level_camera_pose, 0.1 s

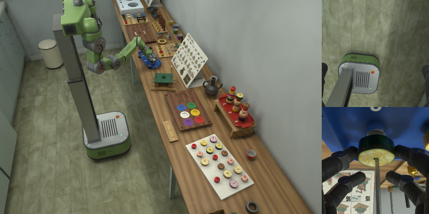R -61 1225 1827, 52 82 25, -42 -1 91, 41, tips 18 -27 146, 18 29 147, -18 21 145, -18 -22 145. L -679 1133 2314, 0 100 0, 93 0 37, 126, tips 18 74 147, 18 -74 147, -18 -74 147, -18 74 147. Base. Camera 2141, 0 71 70, 100 0 0
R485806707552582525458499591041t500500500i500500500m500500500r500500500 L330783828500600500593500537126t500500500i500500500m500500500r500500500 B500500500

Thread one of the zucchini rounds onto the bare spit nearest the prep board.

R485810707552582525458499591026t500502500i500495499r500499500
